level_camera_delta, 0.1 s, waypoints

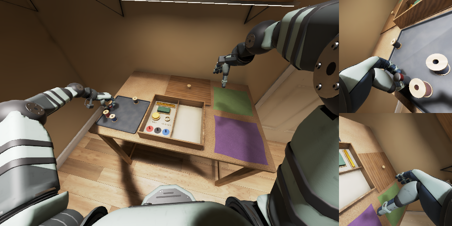R 210 277 412, 0 100 0, -6 0 100, 81, tips 13 -10 103, 18 89 104, 3 90 105, -11 90 102. L -372 530 485, 0 100 0, -68 0 -74, 20, tips 12 -20 105, 20 -52 105, 5 -54 105, -8 -34 56. Base. Head -3 51. Camera 577, 0 78 63, 100 0 0

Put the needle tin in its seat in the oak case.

R500500500500500500500 L500500500500499500483t501489498i499501499m500505499r500500498 B500500500
